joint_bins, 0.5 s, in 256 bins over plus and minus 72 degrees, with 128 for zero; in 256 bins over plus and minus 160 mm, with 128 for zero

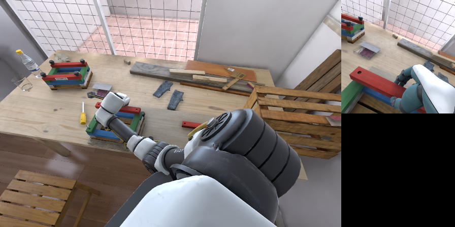R joints 23 -3 72 -30 -63 72, 590 -272 143, 28 15 -95, 50 -87 1, 26, tips 14 27 124, 23 68 125, 6 68 125, -10 43 56, -22 41 51. Torso joints 450. Base. Head -51 54. Camera 39 -60 793, 37 -45 -81, -77 -64 0

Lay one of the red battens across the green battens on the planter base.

128 128 125 127 131 130 29 128 128 128 128 128 128 128 128 128 128 128 128 128 128 128 128 128 128 128 128 128
